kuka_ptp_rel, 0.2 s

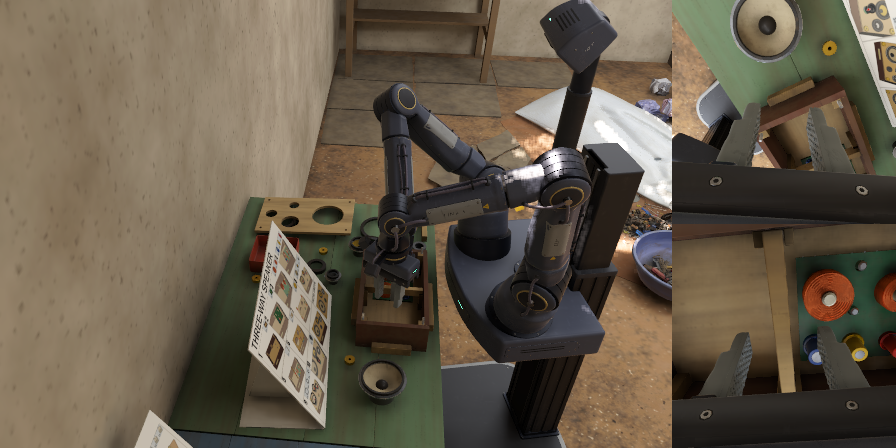R joints -5 48 38 116 -58 54 97, 343 -5 73, 0 0 -100, -23 -97 -1, 53. L joints -37 13 -31 100 -14 71 57, 413 211 263, 0 0 -100, 72 -70 0, 38. Torso joints 530. Base. Camera 655 1145 1209, -10 -78 -61, -99 13 1

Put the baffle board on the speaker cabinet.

R: PTP_REL {A1 0.44, A2 -2.95, A3 2.21, A4 -0.46, A5 3.59, A6 2.47, A7 -2.33}
L: PTP_REL {A1 -0.02, A2 -0.04, A3 0.00, A4 0.08, A5 -0.03, A6 -0.05, A7 0.03}
